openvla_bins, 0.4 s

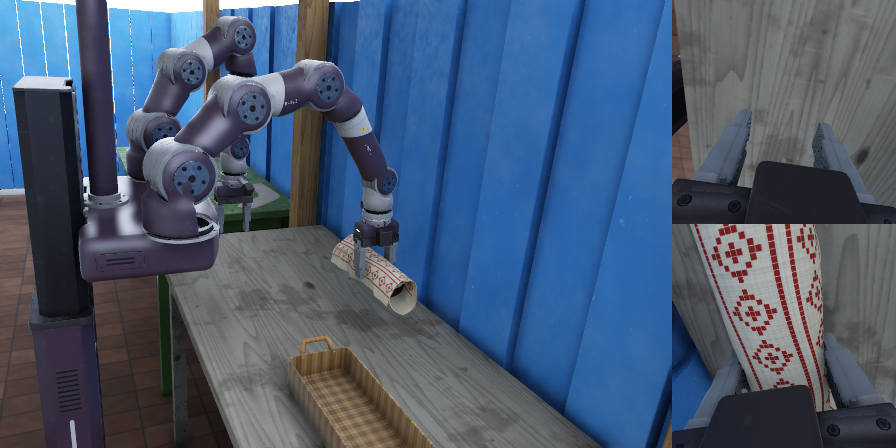R 91 109 1286, -2 94 35, -91 13 -40, 68. L -283 7 1486, -7 94 32, 91 -7 41, 60. Base. Camera 653, 7 -94 -32

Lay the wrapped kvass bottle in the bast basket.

125 143 53 126 127 130 158 128 128 128 128 128 128 164 128 128 128
